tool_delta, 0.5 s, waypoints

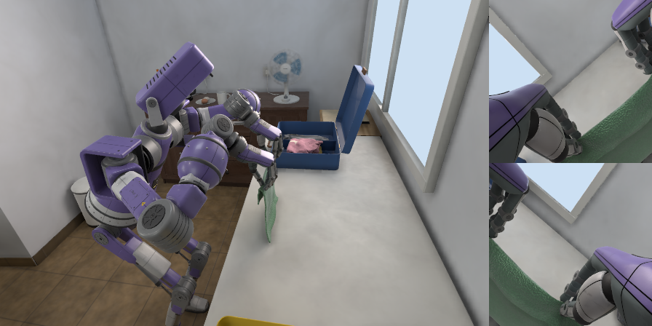R 28 477 718, 10 99 -2, 99 -10 -5, 0, tips 15 38 124, 21 52 126, 4 51 126, -13 47 122. L 63 477 876, 11 99 -2, -92 11 37, 0, tips 16 -36 125, 21 -52 126, 6 -51 125, -13 -47 122. Base. Camera 690, -4 49 87, 100 7 0

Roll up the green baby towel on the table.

R493535554500499500500t505536481i497478489m501488494r500501500 L495464544499501500499t504462480i497524488m499511494r500500500 B500500500
